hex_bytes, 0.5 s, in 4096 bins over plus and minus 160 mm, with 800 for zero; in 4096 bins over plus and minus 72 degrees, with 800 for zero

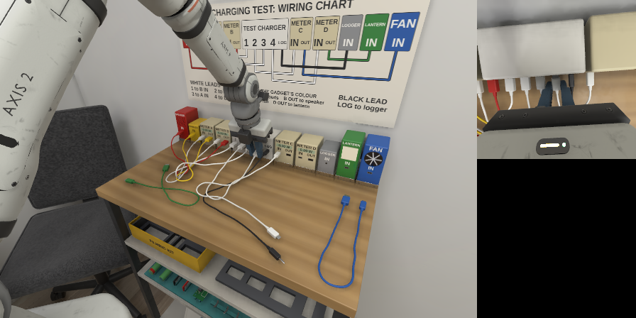R 36 357 656, 16 95 28, 86 0 -50, 16. Base. Camera 398, -2 50 87, 100 5 0

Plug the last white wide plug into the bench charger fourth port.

7DD8017C77FE7227FFFFF800800800
